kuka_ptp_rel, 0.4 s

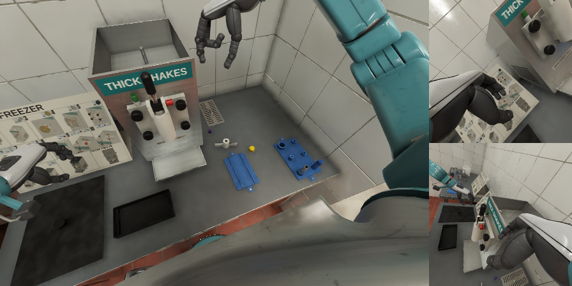R joints 87 45 -49 97 101 -85 10, 484 -155 1152, -24 23 -94, 67 74 1, 29, tips 15 16 124, 15 78 126, 6 43 74. L joints 32 80 -40 140 25 -53 64, 449 278 969, 31 -5 -95, -94 16 -31, 36, tips 16 -21 124, 24 -72 125, 6 -72 125. Torso joints 300. Base. Camera 138 -25 1344, 53 -20 -82, -35 -94 0

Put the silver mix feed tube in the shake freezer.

R: PTP_REL {A1 -12.65, A2 12.13, A3 3.25, A4 5.29, A5 7.51, A6 1.53, A7 -17.53}
R: GRIP(29.2)
L: PTP_REL {A1 0.03, A2 0.05, A3 0.02, A4 -0.01, A5 0.07, A6 0.04, A7 -0.01}
